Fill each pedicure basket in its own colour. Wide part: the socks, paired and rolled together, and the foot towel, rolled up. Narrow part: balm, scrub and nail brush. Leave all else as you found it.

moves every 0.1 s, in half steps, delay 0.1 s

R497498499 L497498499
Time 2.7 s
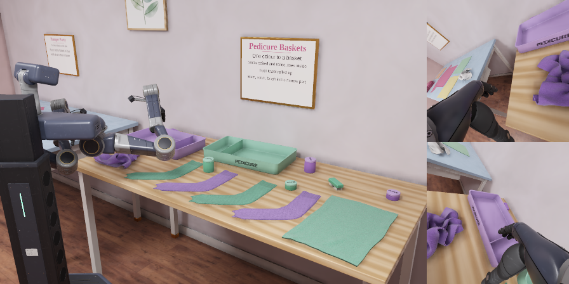C519 R421639724500600500500500600096t515488623i521606624m504606625r487607622l472604602e443639644 L319655727500600500499500400096t515512623i521394624m504394625r487393622l472396602e335654648

R497494499 L497496499
R497486499e500490500 L497488499e500490500
R497476497e499478498 L499478498e499478498
R497466497e499468498 L499466496e499468498
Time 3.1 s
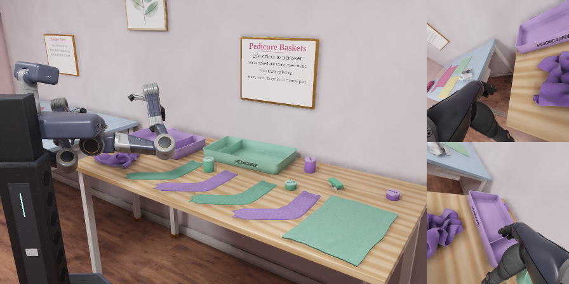C519 R421637724500600500500500600096t515488623i521606624m504606625r487607622l472604602e443638644 L319653727500600500499500400096t515512623i521394624m504394625r487393622l472396602e335653648

R499458496e500462500 L497458497e500460500
R499448498e501454502 L497448499e501452504
R497444499e501450504 L497444499e502448506
R497450499e501454502 L497450499e501454502
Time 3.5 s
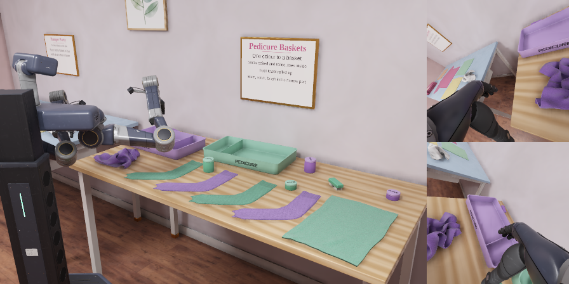C519 R422627724500600500500500600096t515488623i521606624m504606625r487607622l472604602e443629644 L319643727500600500499500400096t515512623i521394624m504394625r487393622l472396602e335645648

R497454499e501456502 L497454499e500456500
R497454499e500458500 L499456498e500456500
R497454497e500458500 L499456496e500458500
R499458496e500462500 L497460497e499460498
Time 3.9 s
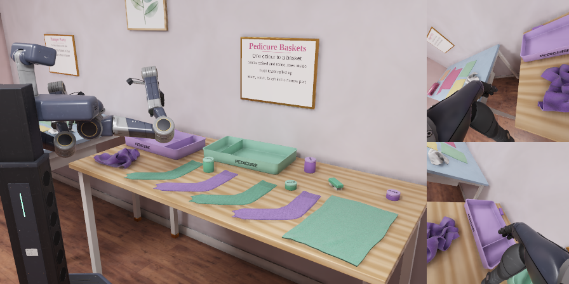C519 R421617724500600500500500600096t515488623i521606624m504606625r487607622l472604602e444619645 L319633727500600500499500400096t515512623i521394624m504394625r487393622l472396602e335634648

R499460498e499462498 L497460499e499460498
R497454499e500456500 L499454498e500456500
R497454497e500456500 L497454499e500456500
R497452497e500456500 L497454497e500456500
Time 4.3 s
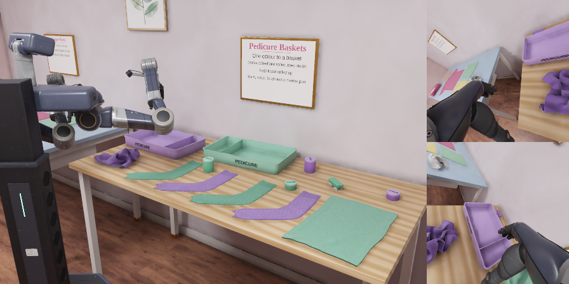C519 R421608724500600500500500600096t515488623i521606624m504606625r487607622l472604602e444609645 L319623727500600500499500400096t515512623i521394624m504394625r487393622l472396602e335625648

R497456499e500458500 L497458497e500458500
R497458499e500460500 L497458499e500460500
R497460499e500462500 L497458499e500460500
R497456497e500460500 L499458498e500458500
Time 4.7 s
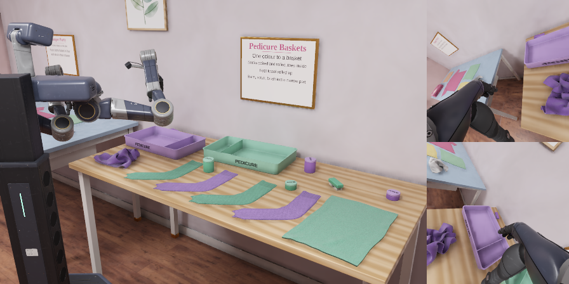C519 R421599724500600500500500600096t515488623i521606624m504606625r487607622l472604602e444600645 L319614727500600500499500400096t515512623i521394624m504394625r487393622l472396602e335616648

R497458497e500462500 L499460496e499460498
R499462496e499464498 L497464497e499464498
R499472498e499470496 L497472497e497470497
R497482499e499482498 L497482499e497480499
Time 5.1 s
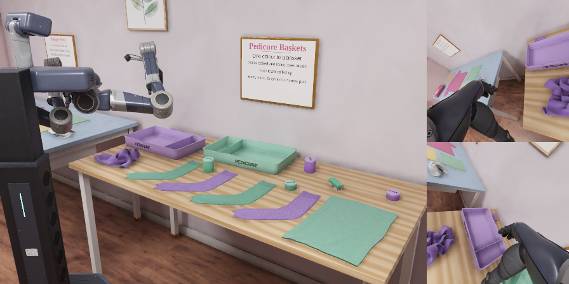C519 R422591724500600500500500600096t515488623i521606624m504606625r487607622l472604602e443591645 L319606727500600500499500400096t515512623i521394624m504394625r487393622l472396602e335607648

hold
hold
hold
hold
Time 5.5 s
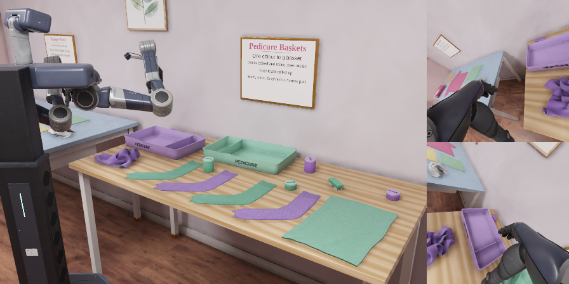C519 R422590724500600500500500600096t515488623i521606624m504606625r487607622l472604602e443589644 L319605727500600500499500400096t515512623i521394624m504394625r487393622l472396602e334605648

hold
B500500496
B500500486
B500500472
B500500459
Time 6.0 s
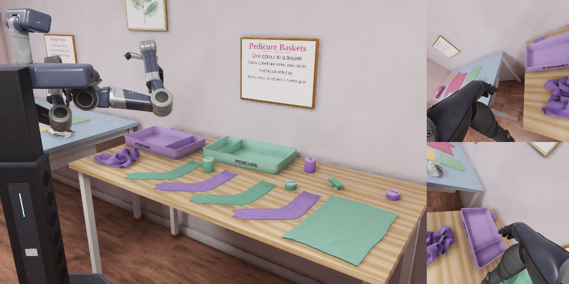C519 R423589723500600500502500600096t515488623i521606624m504606625r487607622l472604602e444589642 L321605727500600500497500400096t515512623i521394624m504394625r487393622l472396602e335605647

B500500449
B500500440
B500500432
B500500427
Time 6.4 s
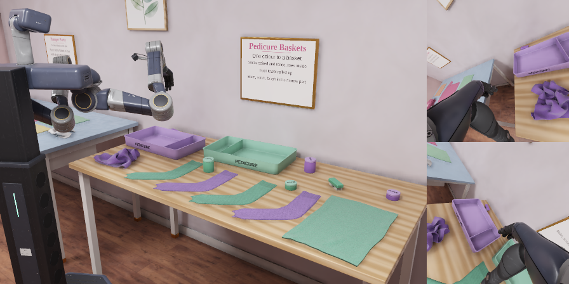C519 R437589706500600500517500599096t515488623i521606624m504606625r487607622l472604602e446589623 L337605725500600500483500402096t515512623i521394624m504394625r487393622l472396602e339605644

B500500425
B500500425
B500500427
B500500431
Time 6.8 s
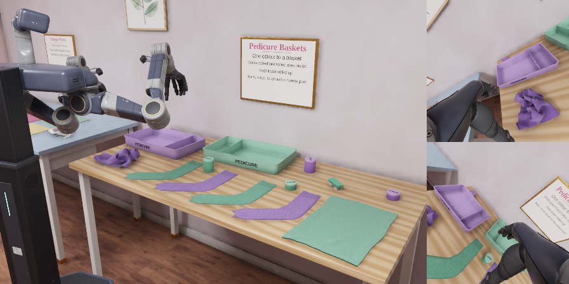C519 R453589676500600500539500592096t515488623i521606624m504606625r487607622l472604602e443589594 L360605718500600500461500408096t515512623i521394624m504394625r487393622l472396602e344604639

B500500438
B500500448
B500500459
B500500470
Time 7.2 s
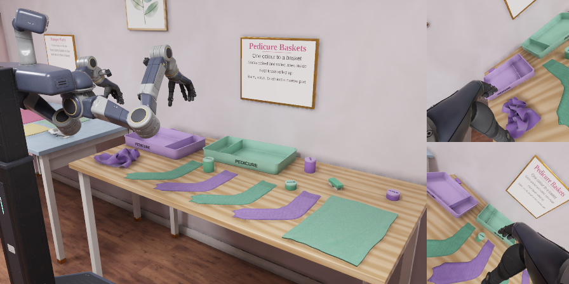C519 R462589649500600500555500583096t515488623i521606624m504606625r487607622l472604602e436589570 L378605708500600500444500417096t515512623i521394624m504394625r487393622l472396602e347604633

B500500483
hold
hold
hold
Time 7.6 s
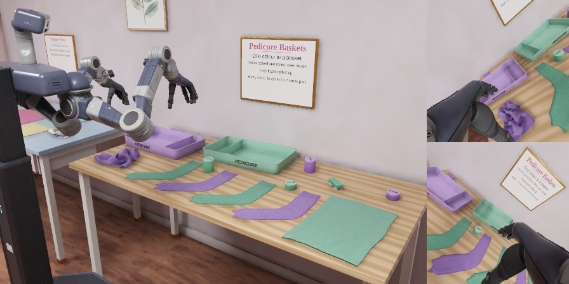C519 R463589641500600500560500580096t515488623i521606624m504606625r487607622l472604602e433589563 L383605704500600500439500420096t515512623i521394624m504394625r487393622l472396602e347604631

hold
hold
hold
B500497500
B500492500
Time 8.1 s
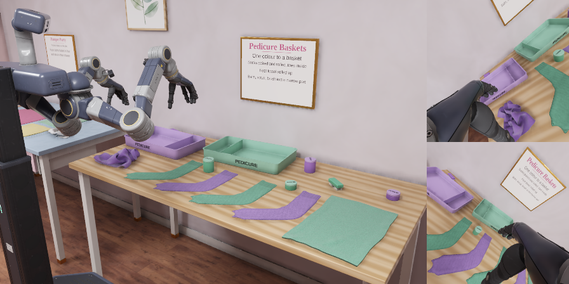C519 R463589641500600500560500580096t515488623i521606624m504606625r487607622l472604602e433589564 L383605704500600500440500420096t515512623i521394624m504394625r487393622l472396602e347604631

B500485500
B499479499
B499473499
B499468499
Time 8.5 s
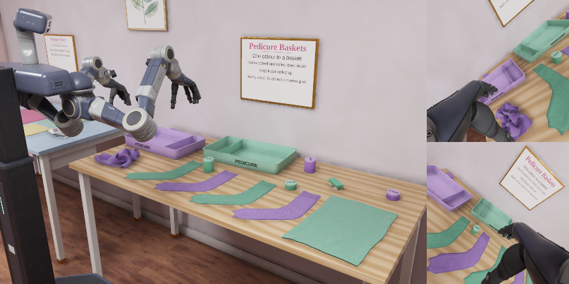C519 R467589638500600499560500580096t515488623i521606624m504606625r487607622l472604602e437589560 L387605701500600500440500420096t515512623i521394624m504394625r487393622l472396602e352604628

B500462499
B499457499
B499453499
B499450499
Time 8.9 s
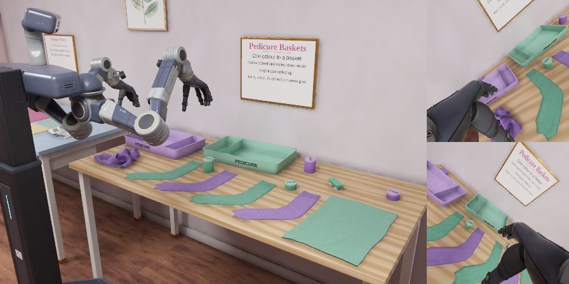C519 R480589627500600500560500580096t515488623i521606624m504606625r487607622l472604602e450589549 L400605691500600500439500421096t515512623i521394624m504394625r487393622l472396602e365605618

B499446499
B499443499
B499441499
B499440499
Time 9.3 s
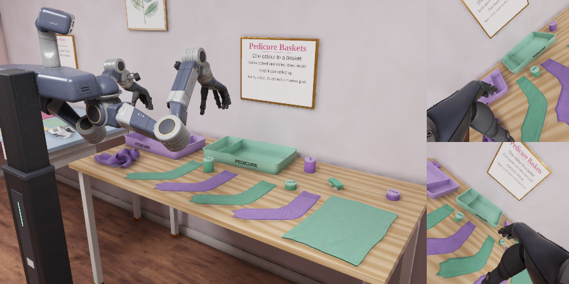C519 R498589612500600500561500580096t515488623i521606624m504606625r487607622l472604602e468589535 L418605676500600500439500421096t515512623i521394624m504394625r487393622l472396602e383605603

B499440498
B499440498
B498440499
B498441499
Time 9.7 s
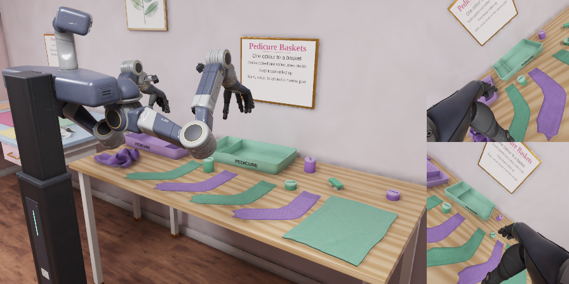C519 R519589595500600500561500579096t515488623i521606624m504606625r487607622l472604602e488589518 L440605659500600500439500421096t515512623i521394624m504394625r487393622l472396602e403604587

B499443499
B499446499
B499449499
B499453499
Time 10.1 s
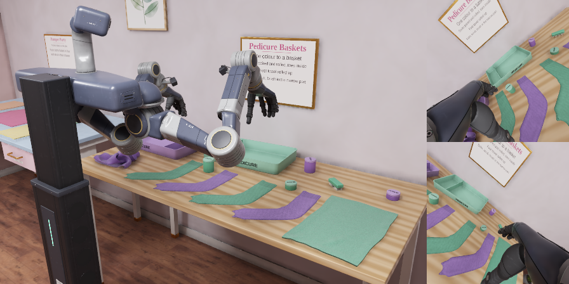C519 R539589578500600500561500579096t515488623i521606624m504606625r487607622l472604602e507589502 L459605643500600500438500421096t515512623i521394624m504394625r487393622l472396602e423604571

B499457499
B499462499
B500467499
B500473499
